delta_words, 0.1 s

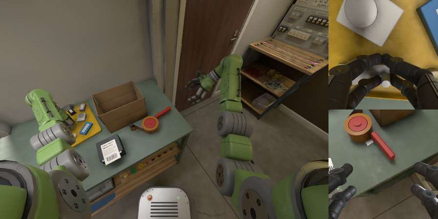R 152 508 507, -64 77 -3, -5 0 100, 85, tips 19 -50 147, 18 50 146, -18 50 146, -18 -50 146. L -610 683 401, 0 100 0, 69 0 -73, 0, tips 18 4 146, 18 -9 146, -18 -9 146, -18 17 147. Base. Head 0 52. Camera 1568, 0 79 61, 100 0 0

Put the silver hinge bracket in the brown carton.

R right 0 open 1t500500500i500500500m500500500r500500500 L right 1 up 16t500496498i500505498m500505498r500494498 B500500500 E499500
